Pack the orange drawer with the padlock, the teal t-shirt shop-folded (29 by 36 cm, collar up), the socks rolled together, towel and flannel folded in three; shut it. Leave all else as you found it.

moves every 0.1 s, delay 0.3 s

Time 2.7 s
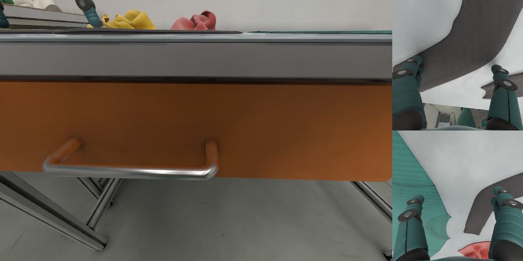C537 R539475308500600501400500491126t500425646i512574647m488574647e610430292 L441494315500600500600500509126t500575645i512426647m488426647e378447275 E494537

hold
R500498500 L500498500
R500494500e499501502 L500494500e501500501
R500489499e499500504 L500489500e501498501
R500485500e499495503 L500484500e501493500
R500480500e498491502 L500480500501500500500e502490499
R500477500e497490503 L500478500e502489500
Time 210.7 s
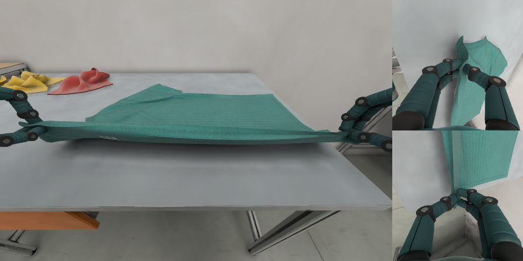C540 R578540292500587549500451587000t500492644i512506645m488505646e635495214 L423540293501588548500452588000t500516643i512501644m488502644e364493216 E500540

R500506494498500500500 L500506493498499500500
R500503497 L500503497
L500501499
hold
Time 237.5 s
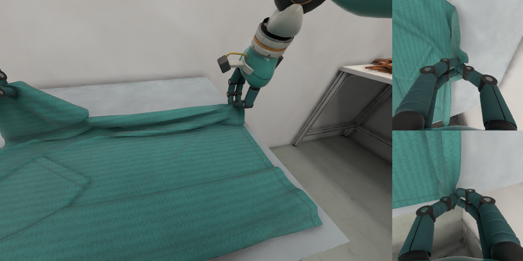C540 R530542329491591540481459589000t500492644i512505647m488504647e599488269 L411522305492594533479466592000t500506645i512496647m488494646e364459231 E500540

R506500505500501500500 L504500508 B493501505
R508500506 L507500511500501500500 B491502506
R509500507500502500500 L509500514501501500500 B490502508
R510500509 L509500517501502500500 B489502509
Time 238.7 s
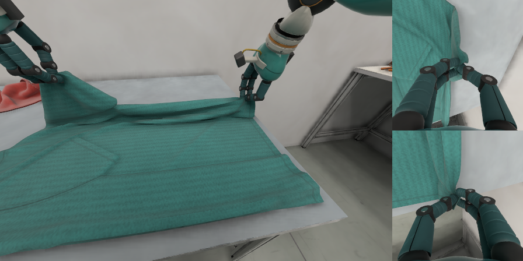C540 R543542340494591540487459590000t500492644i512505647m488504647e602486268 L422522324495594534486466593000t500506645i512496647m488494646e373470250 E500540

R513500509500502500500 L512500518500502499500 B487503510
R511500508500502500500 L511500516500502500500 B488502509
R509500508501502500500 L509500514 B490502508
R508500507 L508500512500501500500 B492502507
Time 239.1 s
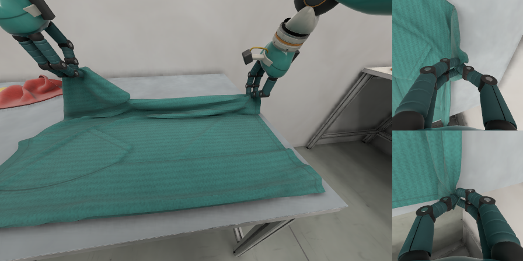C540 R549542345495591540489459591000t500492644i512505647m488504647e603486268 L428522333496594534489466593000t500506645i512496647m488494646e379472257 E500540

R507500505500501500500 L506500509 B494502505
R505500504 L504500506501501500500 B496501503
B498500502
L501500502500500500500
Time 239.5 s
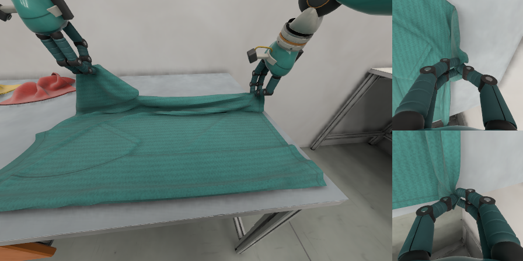C540 R553542348496591541492459591000t500492644i512505647m488504647e604485268 L431523338497594534491466594000t500506645i512496647m488494646e384473262 E500540

hold
hold
hold
hold
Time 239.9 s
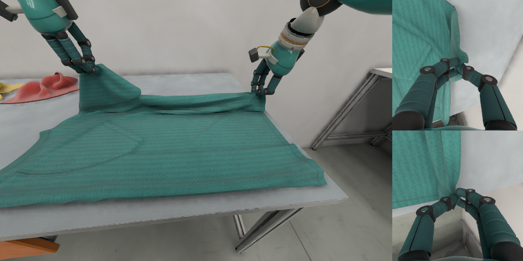C540 R553542348496591541492459591000t500492644i512505647m488504647e603485268 L432523339497594534491466593000t500506645i512496647m488494646e384473262 E500540

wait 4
R500500499 L500500497
R500500498501500500500 L501500494
R501501496 L501501490501500500500
R501501495501500500500 L502502487502500500500
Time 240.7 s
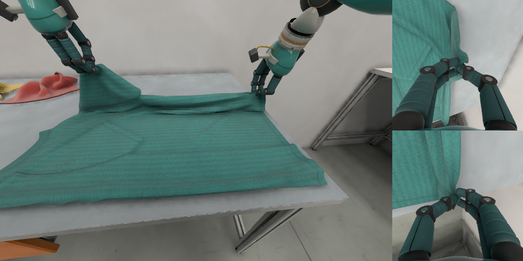C540 R553542348496591541491459591000t500492644i512505647m488504647e604485268 L432522339497594534491466593000t500506645i512496647m488494646e384473262 E500540

R501501494502500500500 L502503485
R501501494502500500500 L501502485501500500500
R501502495502500501500 L501503485502500501500
R500502495502500501500 L502504485
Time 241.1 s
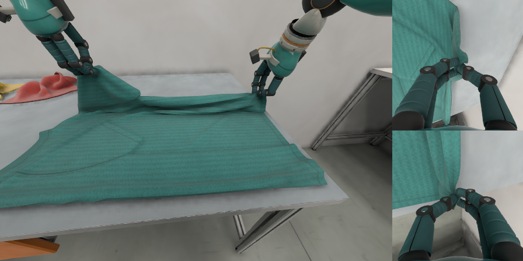C540 R553542346496590543491457590000t500492644i512505647m488504647e606486266 L432523334497593536491464593000t500506645i512496647m488494646e381473259 E500540

R501502494502500500500 L502505485501500500500t500474484
R501502494502500500500 L501505486501500500500
R501503494502500500500 L501505486502500500500
R501502495502500500500 L502505486
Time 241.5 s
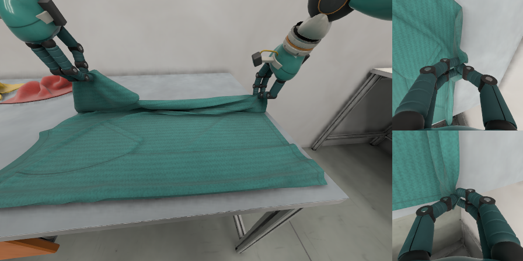C540 R553542344495589545492454589000t500492644i512505647m488504647e608487264 L433524327496592538491462592000t500506645i512496647m488494646e378474255 E500540

R501503495 L502506486501500500500
R501503495502500500500 L501506486502500501500
R500503495502500500500 L501507486
R500503494502500500500 L502507486501500500500
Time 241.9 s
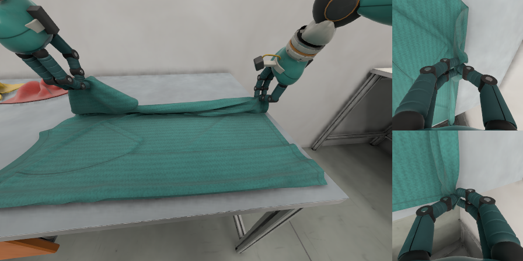C540 R554544341495588548492452587000t500492644i512505647m488504647e610488262 L434527321496591541491459591000t500506645i512496647m488494646e375474252 E500540

R501504495502500500500 L502509487501500500500
R501504495502500500500 L501510488502500500500
R501504495 L501510488
R500504495502500501500 L501510488501500500500
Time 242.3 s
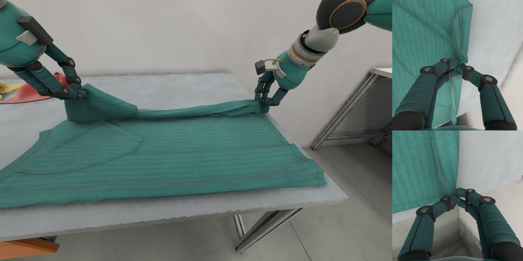C540 R554545339495586551492449586000t500492644i512505647m488504647e612489260 L434530314496590543491457590000t500506645i512496647m488494646e374476249 E500540

R501505495 L501510488501500500500
R501504496502500500500 L501510489502500500500
R500504496 L501511490
R500505496501500500500 L501512491501500500500
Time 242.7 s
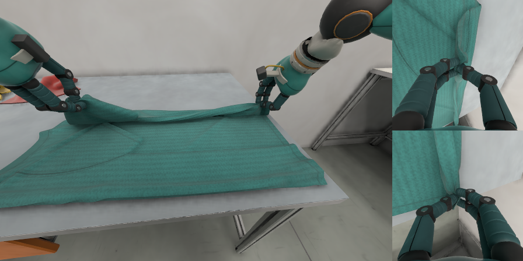C540 R554547337495585553492447584000t500492644i512505647m488504647e613491257 L435535309496589545491455589000t500506645i512496647m488494646e372478246 E500540

R501506497 L501513491
R501506497501500500500 L501512491501500500500
R500505497 L501512492
R500505497501500500500 L501512494
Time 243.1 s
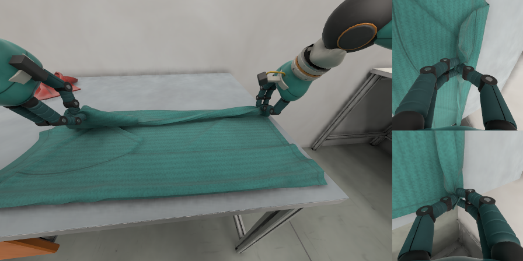C540 R554549335495584555492445583000t500492644i512505647m488504647e614492256 L435539305496588547492453588000t500506645i512496647m488494646e371481243 E500540

R500504498 L500510495501500500500
R500502499501500500500 L500506497
L500503498
R500501500
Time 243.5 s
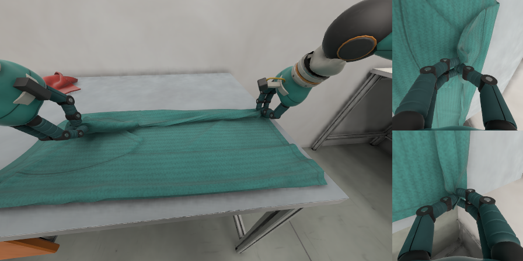C540 R555551334495583556492444582000t500492644i512505647m488504647e614494255 L435545302496588548492452587000t500506645i512496647m488494646e371484241 E500540

hold
hold
hold
hold
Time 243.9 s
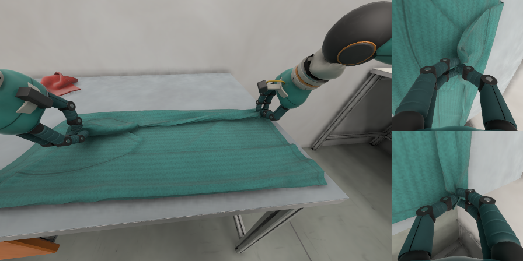C540 R554551334495582556492443582000t500492644i512505647m488504647e614494254 L435546302496588548492452587000t500506645i512496647m488494646e371484241 E500540

hold
L500501500
R500500500499500500500 L500503499499500500500
R500500500498500500500 L500505497e501499502
R500501500498500500500 L501506496499500500500
R500501500498500500500 L501506496499500500500
R499500501498500500500 L500506495498500500500
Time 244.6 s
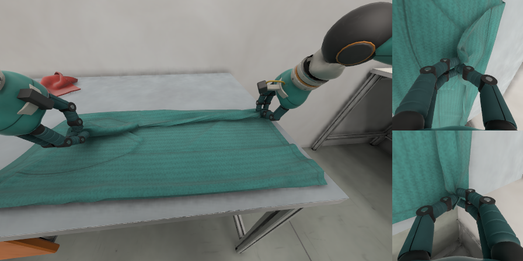C540 R555551334495583555492445583000t500492644i512505647m488504647e614494255 L435547301496588547492453588000t500506645i512496647m488494646e371484241 E500540

R499500501498500500500 L500507495
R500501500498500500500 L500508496498500500500
R501501500498500500500 L501507496
R500501500498500500500 L501506496499500500500
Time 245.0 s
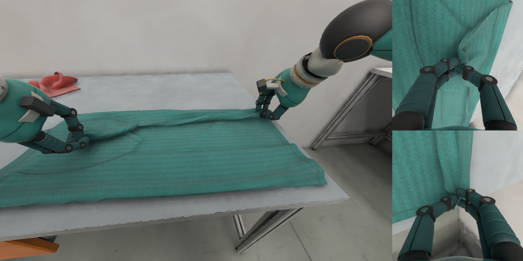C540 R554552334495585552492447585000t500492644i512505647m488504647e614493256 L436549299496589545492455589000t500506645i512496647m488494646e371485241 E500540

R500501500498500499500 L500505497
R500501500 L500503498499500500500
hold
hold
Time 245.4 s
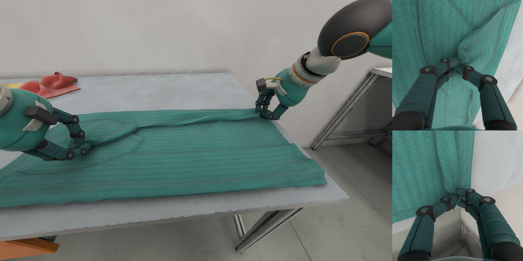C540 R554552334495587550492450586000t500492644i512505647m488504647e613493257 L436552297496590544492456589000t500506645i512496647m488494646e371486241 E500540

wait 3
Rm500479488 Lt500475484i500520489
R500499499t500516491i500487492m500487492 L500500499t500483489i500512492m500512493
Rt500500498i500503498m500503498 L500499498t500500497i500497498m500497498
R501499499t500488501i500514500m500514500 Lt500513500i500486500m500487500
R501498500t500486502i500515500m500516500 L500499499t500515501i500484501m500485501
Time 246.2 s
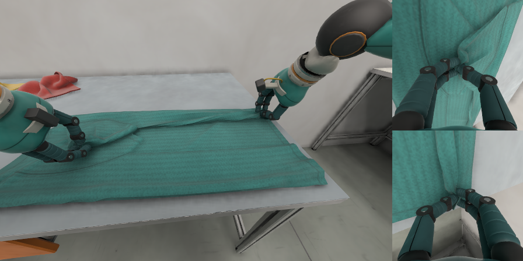C540 R554552334496587550492450586000t500492644i512505647m488504647e613493257 L436552297496590543492457590000t500507645i512496646m488494646e371486241 E500540

R500498500t500485503i500514501m500515501 L500499499t500515502i500485501m500487502
Rt500494501i500506500m500507500 L500499499t500506501i500494501m500494501
R500499499t500499500m500502500 L500499499m500499500
Ri500499500m500499500 L500499499t500499500i500501500
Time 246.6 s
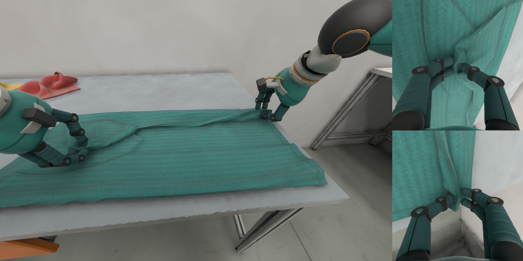C540 R555551334496587550492450586022t500480646i512519647m488518646e613492257 L436552296496590543492457590022t500520645i512481646m488481646e371486240 E500540

R500499499 L500499499
hold
hold
hold
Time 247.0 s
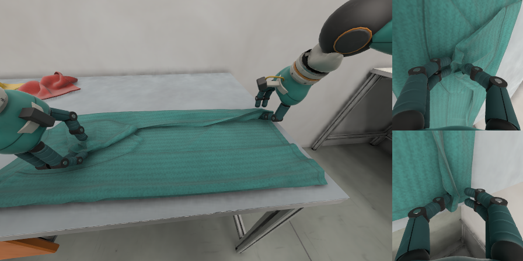C540 R555551333496587550492450586025t500479646i512520647m488520646e613492257 L436551296496590543492457590025t500521646i512480647m488480646e371486240 E500540

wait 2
R500495499498500500500t500492500i500508500m500508500 L500494499499500500500t500509500i500491500m500492500
R500488498496500500500t500490500i500510500m500510500 L500488498497500500500t500510500i500490500m500490500
R501481497494500500500e500483507 L500481497495500500500
R500477495492500499500t500496500 L500476497493501499500
R499473495491499499500 L500473499493502499500
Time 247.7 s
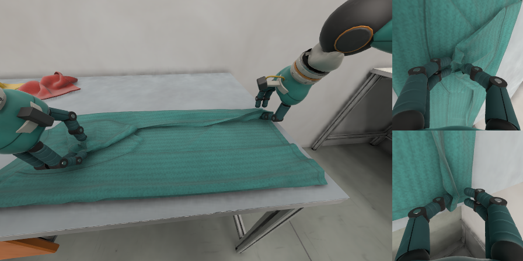C540 R555549333496588548492452587031t500475646i512523647m488523647e613490257 L436550295496591542492458590031t500525646i512477647m488477646e370484241 E500540

R499473494491497499500 L499473500493503500500
R497472493492495498500 L498473501493504501500
R494472493493495498500 L497473501494505501500
R491473493493495498500 L496473501494505500500
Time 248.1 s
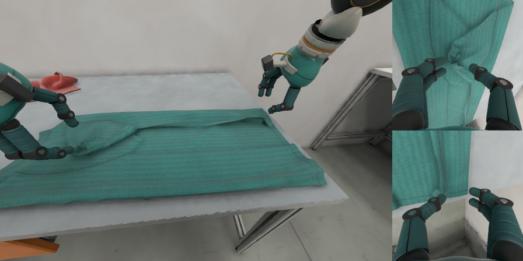C540 R554538330496593536490464593043t500469646i512530647m488530646e613483261 L436538295498595532494468594044t500531646i512470647m488470646e370476243 E500540

R488473492493495498500 L494474501494505500500e499479501
R486474492493495498500 L492475502494505500500
R485475492493495498500 L492476503494505500500
R482475492493495498500 L490477504494505501500
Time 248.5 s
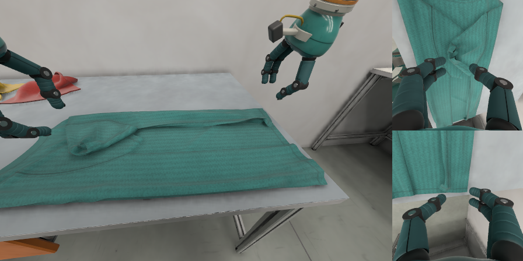C540 R551526327496597526482474595044t500469646i512530647m488530646e610476265 L434526295499597523501477597044t500531646i512470647m488470646e369468244 E500540

R479475491493495498500 L489477505494505501500
R477475491493495498500 L488478506494505500500
R476477491494495498500 L488479506494505500500
R476479491494495499500 L487481506494505500500
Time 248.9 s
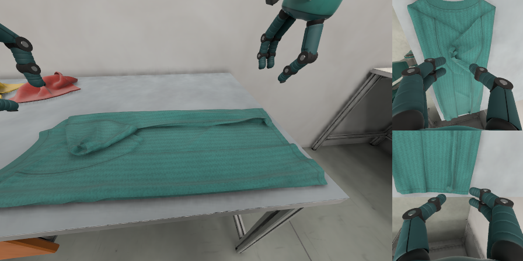C540 R544516323497599516475483595044t500469646i512530647m488530646e603470271 L430517296499599516508485598044t500531646i512470647m488470646e369462244 E500540

R477481492494496499500e479481511 L488484507495504501500
R481485494495497499500e483478508 L490488506496503501500
R486490495497498499500e488485505 L493492505497503500500
R493496497 L496497503
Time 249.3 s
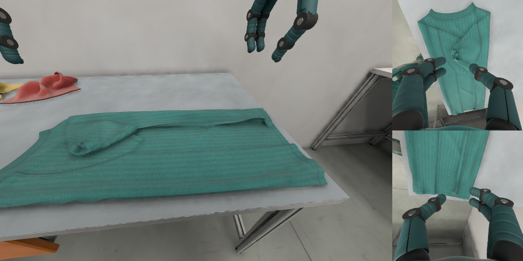C540 R534506319498600507468493594044t500469646i512530647m488530646e594464277 L425508299500600507515493599044t500531646i512470647m488470646e370459245 E500540

L499499501
R500500500500500500500
hold
R500500500 B500500499
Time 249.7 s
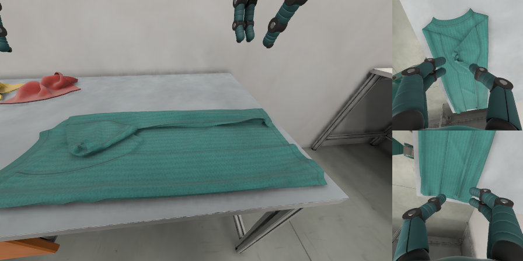C540 R529503318500600503465497594044t500469646i512530647m488530646e591460278 L422505300500600503519497598044t500531646i512470647m488470646e370458245 E500540

B501496492
B504489478
B506481462
B507475448
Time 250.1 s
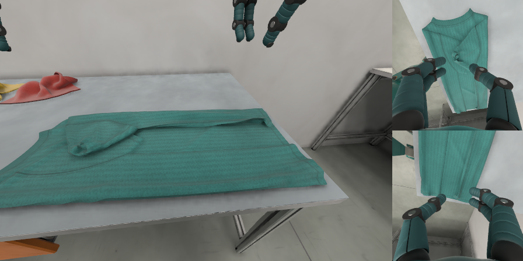C540 R529502318500600503465497594044t500469646i512530647m488530646e591460279 L422505300500600503518497598044t500531646i512470647m488470646e371458245 E500540

B508470439
B509468434
B509468433
B509469436
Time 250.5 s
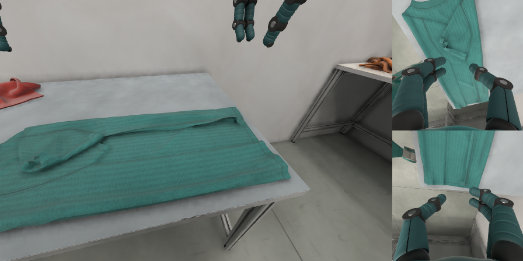C540 R529503318500600503465497594044t500469646i512530647m488530646e591460278 L422505300500600503519497598044t500531646i512470647m488470646e370458245 E500540

B508473444
B506478455
B504485468
B502492483
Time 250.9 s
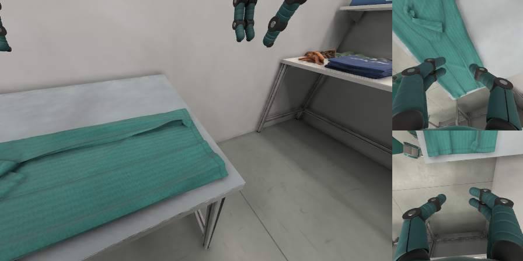C540 R529503318499600503465497594044t500469646i512530647m488530646e590460278 L422505300500600503518497598044t500531646i512470647m488470646e370458245 E500540

hold
hold
hold
hold
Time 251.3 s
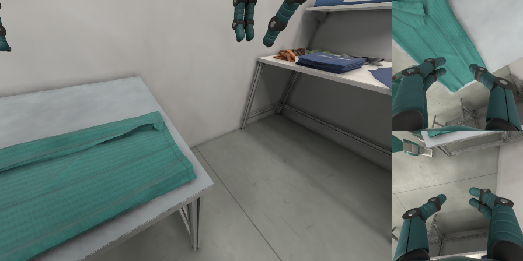C540 R529503318499600503465497594044t500469646i512530647m488530646e590460278 L422505300500600503518497598044t500531646i512470647m488470646e370458245 E500540

hold
hold
hold
hold
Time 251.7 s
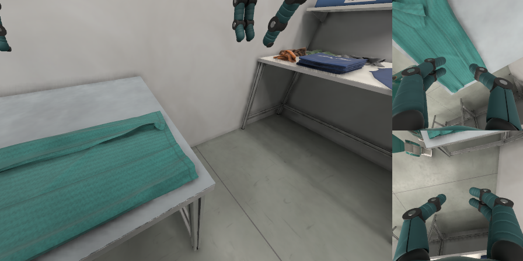C540 R529503318500600503465497594044t500469646i512530647m488530646e590460278 L422505300500600503518497598044t500531646i512470647m488470646e370458245 E500540

E510502
E535508
E565514
E586519
E587519
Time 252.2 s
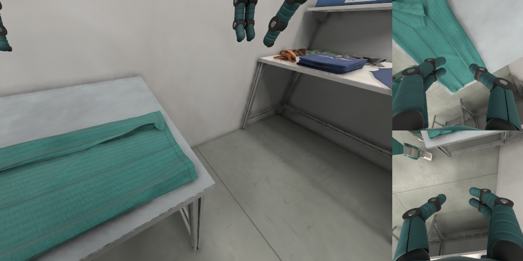C540 R531502317500600503467497594044t500469646i512530647m488530646e592460276 L424505302500600503521497598044t500531646i512470647m488470646e371458248 E501540

E565515
hold
hold
hold
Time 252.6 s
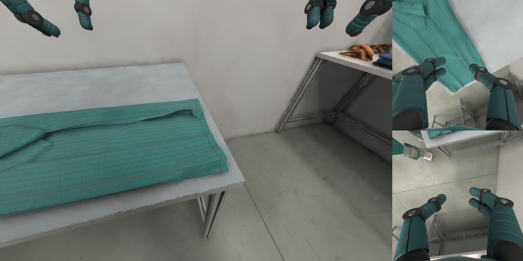C545 R562500300501600503504497600044t500469646i512530647m488530646e604458240 L457503326501600503555497584044t500531646i512470647m488470646e388456295 E523545

hold
hold
hold
Rt500499500 Lt500501500i500499500m500499500
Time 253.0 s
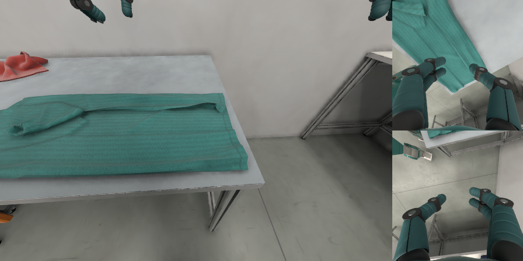C546 R566500297501600503509497600044t500469646i512530647m488530646e605458235 L463503328501600503559497581044t500531646i512470647m488470646e392456301 E526546

R498500499500497500500i500501500m500501500 L503500502500501500500
R496500498500494500500 L507500504500503500500
R494501498500490500500t500499500 L512501507500505500500
R492502497500487500500i500501500 L515502509500507500500
R490504496499485500500 L517503510500508501500
R489505496499484500500 L518504510500508500500
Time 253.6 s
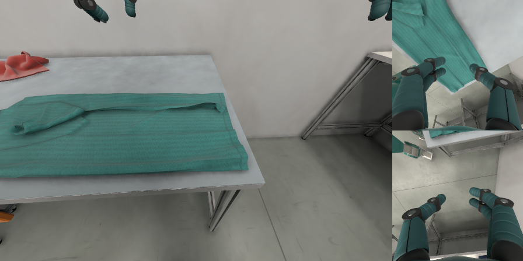C546 R565500297501600503503497600045t500468646i512530647m488530646e605458235 L465503329501600503562497579046t500532646i512469647m488469646e395457303 E526546

R488507496500483500500 L519505510500509500500
R488508496500483500500 L519507509500509500500
R488509495500484500500 L519508508500508500500
R487509495500484500500 L519508508500508500500
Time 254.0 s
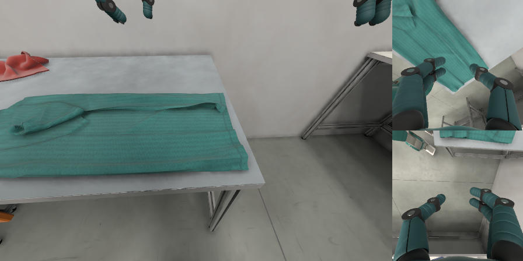C546 R560502295500600502476498597046t500468646i512531647m488531646e604460236 L473505334501600502572498569046t500532646i512469647m488469646e403460307 E526546

R487511496499483500500 L519509507499509500500
R487512496499483500500 L518510507500509500500
R486513496500484500500 L518511507500509500500
R485513495500484500500 L519512506500508500500
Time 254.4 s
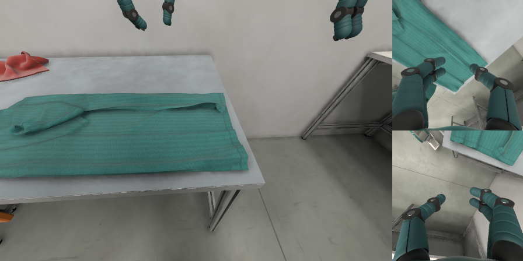C546 R554507293500600501453499588046t500468646i512531647m488531646e602462238 L482508337501600501581499559046t500532646i512469647m488469646e412463311 E526546

R486514495500483500500 L519512505500508500500
R486514496500483500500 L519512504500509500500
R485515496499484500500 L519513504500509500500
R484515496499484500500 L519514503500508500500
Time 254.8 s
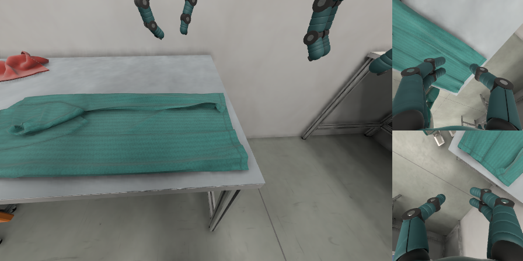C546 R548512291500600501434499576046t500468646i512531647m488531646e600466240 L489513340501600500587499550046t500532646i512469647m488469646e420466313 E526546

R485515495500483500500 L518515503500508500500
R485516495500483500500 L518515502500509500500
R484517496500484501500 L519515501500509501500
R483519496500484502500 L519517501500508502500
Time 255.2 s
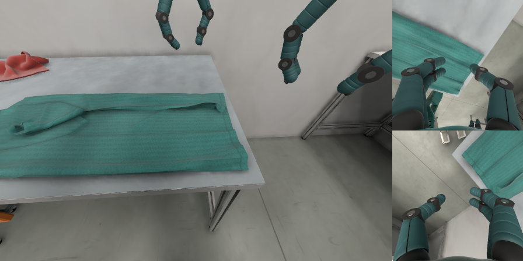C546 R542518290500600500417500556046t500468646i512531647m488531646e597469242 L497519341500600500593500537046t500532646i512469647m488469646e429469314 E526546

R483521495501484502500e495509502 L519520501500508502500
R483523495501484503500 L519524500500508502500
R483526496501484503500 L519527500500508502500
R482529496501484503500 L519529499499508502500
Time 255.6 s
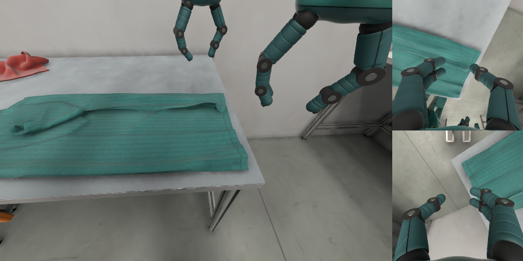C546 R534528287498600500405498531046t500468646i512531647m488531646e594474244 L507527341497600499597503523046t500532646i512469647m488469646e438472314 E526546

R482528496501485503500 L518528498500507502500
R483526496500486502500 L516526498500507502500
R487520497500489502500 L512521498500505501500
R491514498501493501500 L508515499500504501500
